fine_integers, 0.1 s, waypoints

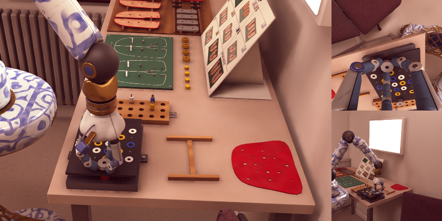R 398 -201 67, 0 0 -100, -70 72 0, 24, tips 0 -18 146, 17 10 146, -19 11 146. Base. Camera 513 -882 702, 1 81 -58, 100 1 4
39802,-20105,6719,11774,-29112,-10,2383,0,-1844,14648,1712,1022,14628,-1856,1057,14625,0,0,0

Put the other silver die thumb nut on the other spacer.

39810,-20097,6701,10506,-29637,-132,938,0,-972,14252,362,272,13928,-606,407,14025,83,59,2
